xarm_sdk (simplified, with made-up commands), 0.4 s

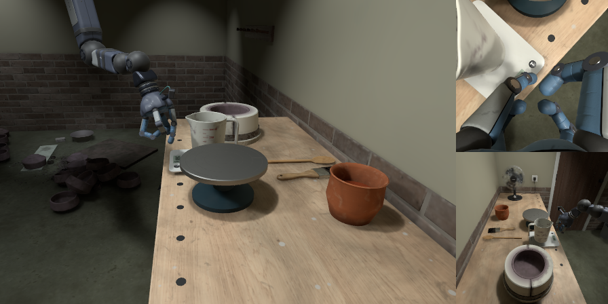R 364 319 901, 37 34 -86, 2 -93 -36, 7, tips 0 0 147, 23 0 108, 0 23 108, -23 0 108. Base. Camera 1230 359 1229, -91 15 -39, 15 99 3
arm.set_servo_cartesian([364.0, 318.8, 901.2, -157.6, -20.7, -7.1])
arm.set_gripper_position(41)
arm.move_thumb(0.0, 0.1, 146.7)
arm.move_index(23.0, 0.2, 108.4)
arm.move_middle(0.0, 23.2, 108.4)
arm.move_ring(-23.2, 0.1, 108.2)
base.move(0.0, 0.0, 0.0)

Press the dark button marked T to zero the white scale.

arm.set_servo_cartesian([375.7, 330.8, 858.9, -157.6, -20.7, -7.1])
arm.set_gripper_position(42)
arm.move_thumb(0.0, 0.0, 146.2)
arm.move_index(23.0, 0.2, 108.5)
arm.move_middle(0.0, 23.4, 108.6)
arm.move_ring(-23.3, 0.1, 108.2)
